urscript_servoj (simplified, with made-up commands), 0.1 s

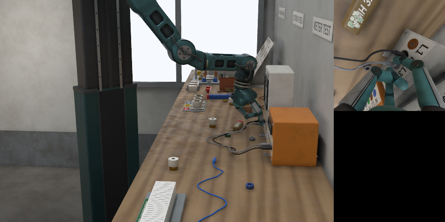R joints -70 30 56 4 -95 21, 273 466 905, 32 36 -87, 58 65 49, 28, tips 0 29 106, 16 9 152, -17 10 152. Torso joints 843. Base. Camera 1477 -752 1398, -81 53 -25, 55 83 -2
servoj([-1.2153, 0.5163, 0.9699, 0.0686, -1.6642, 0.3733])
rq_move(206)
set_thumb([0.000, 0.029, 0.106])
set_index([0.016, 0.009, 0.152])
set_middle([-0.017, 0.010, 0.152])
set_torso([0.843])
set_base([0.000, 0.000, 0.0000])

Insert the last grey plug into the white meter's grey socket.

servoj([-1.2184, 0.4979, 1.0010, 0.0698, -1.6725, 0.3769])
rq_move(205)
set_index([0.017, 0.010, 0.152])
set_middle([-0.017, 0.010, 0.153])
set_base([0.000, 0.000, 0.0004])
